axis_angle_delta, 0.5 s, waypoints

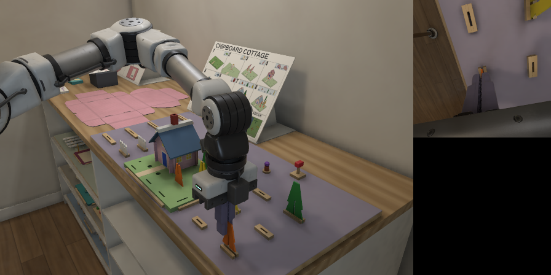R 581 -270 69, 0 0 -100, 100 2 0, 2. Base. Camera 270 -667 481, 51 75 -42, 82 -57 -1

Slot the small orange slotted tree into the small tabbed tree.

position: 0.9 8.9 3.9; rotation: 0.01 0.01 1.00 34.0; gripper: 0.0
base: 0.0 0.0 0.0
